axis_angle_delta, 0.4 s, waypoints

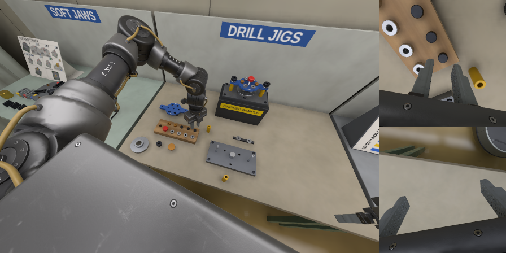R 361 -441 170, 0 0 -100, -51 86 0, 110. L 509 200 83, 0 -1 -100, 86 -51 0, 28. Base. Head 27 54. Camera 116 33 660, 52 27 -81, 45 -89 0

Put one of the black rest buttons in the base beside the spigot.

right position: 0.0 0.0 0.0
left position: 0.0 -0.1 -4.1; rotation: 0.97 0.08 0.24 0.5
base: 0.0 0.0 0.0
